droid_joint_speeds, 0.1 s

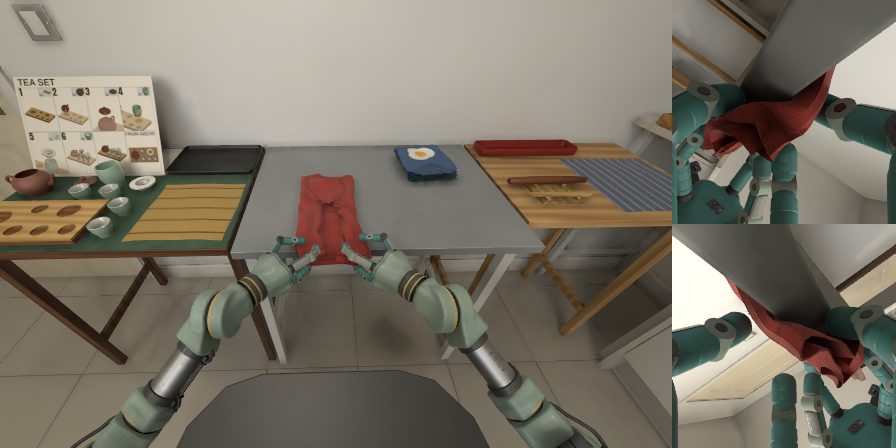R joints 15 25 -27 118 -157 39 55, 549 -60 14, 77 63 -14, -62 67 -40, 51, tips 0 -32 147, 33 19 147, -27 16 147. L joints 15 23 -27 117 -158 40 55, 549 50 12, 77 -63 -14, 62 67 40, 40, tips 0 26 145, 32 -18 147, -19 -11 144. Torso joints 242. Base. Camera 109 -2 485, 75 -2 -67, -3 -100 0

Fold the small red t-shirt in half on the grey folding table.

[-0.01, 0.00, 0.01, 0.03, -0.02, 0.02, 0.00, 0.83, 0.000, 0.074, -0.023, -0.084, -0.051, -0.034, 0.087, -0.046, -0.036, 0.00, 0.01, 0.00, 0.01, 0.00, 0.01, 0.00, 0.85, 0.000, 0.000, 0.000, 0.000, 0.000, 0.000, 0.000, 0.000, 0.000, 0.000, 0.000, 0.000, 0.00]
